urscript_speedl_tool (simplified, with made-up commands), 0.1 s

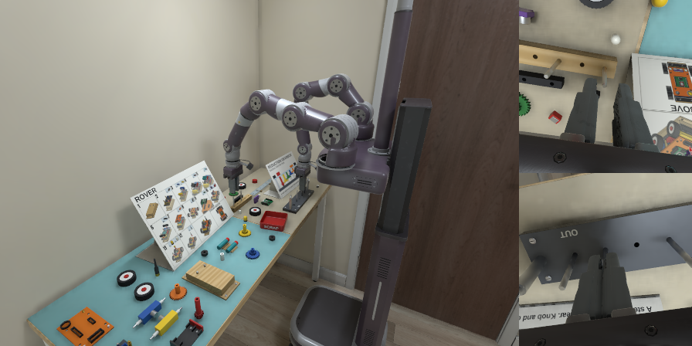R 226 619 1292, 0 100 0, -49 0 -87, 5. L -129 562 1160, 0 100 0, -50 0 -87, 20. Base. Camera 684, 0 38 92, 100 1 0

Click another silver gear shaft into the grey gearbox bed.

right: speedl(in_tool([0.000, 0.000, 0.000, 0.00, 0.00, 0.00]), a=5)
right: rq_move(254)
left: speedl(in_tool([0.000, 0.000, 0.000, 0.00, 0.00, 0.00]), a=5)
left: rq_move(201)
set_base([0.000, 0.000, 0.00])
